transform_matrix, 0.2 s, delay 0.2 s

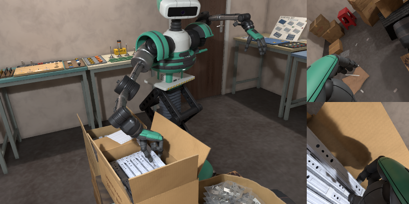R 441 -596 908, 24 -5 -97, 24 97 1, 9, tips 17 31 124, 15 64 125, 7 45 63, -10 43 56, -22 41 51. L 321 397 1110, -1 0 -100, -98 17 1, 96, tips 15 12 123, 21 -106 124, 4 -106 125, -13 -107 122, -28 -104 102. Base. Camera 1030 -1128 1483, -67 62 -40, 69 72 -5
right matrix: -0.940 0.241 0.240 0.441 0.236 0.971 -0.049 -0.596 -0.245 0.011 -0.969 0.908; gripper: 0.009; thumb: 0.017 0.031 0.124; index: 0.015 0.064 0.125; middle: 0.007 0.045 0.063; ring: -0.010 0.043 0.056; little: -0.022 0.041 0.051
left matrix: -0.173 -0.985 -0.009 0.321 -0.985 0.173 0.000 0.397 0.001 0.009 -1.000 1.110; gripper: 0.096; thumb: 0.015 0.012 0.123; index: 0.021 -0.106 0.124; middle: 0.004 -0.106 0.125; ring: -0.013 -0.107 0.122; little: -0.028 -0.104 0.102
base: 0.000 0.000 0.000

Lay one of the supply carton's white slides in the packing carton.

right matrix: -0.940 0.240 0.243 0.443 0.234 0.971 -0.055 -0.594 -0.249 0.006 -0.968 0.865; gripper: 0.000; thumb: 0.021 0.069 0.104; index: 0.022 0.028 0.106; ring: -0.011 0.042 0.056; little: -0.021 0.041 0.051
left matrix: -0.172 -0.985 -0.009 0.321 -0.985 0.172 0.000 0.398 0.002 0.008 -1.000 1.110
